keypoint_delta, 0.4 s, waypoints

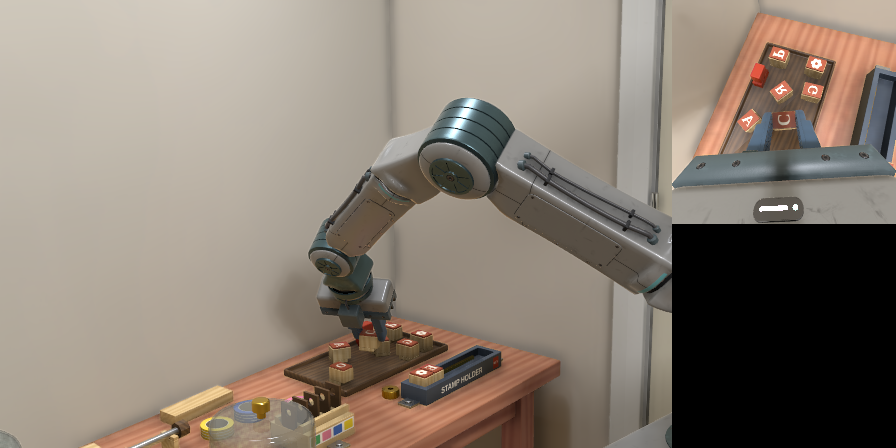R 32 621 1672, 20 80 56, 94 0 -34, 30. Camera 686, -1 25 97, 100 3 0

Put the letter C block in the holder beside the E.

R489474502563500479504500489
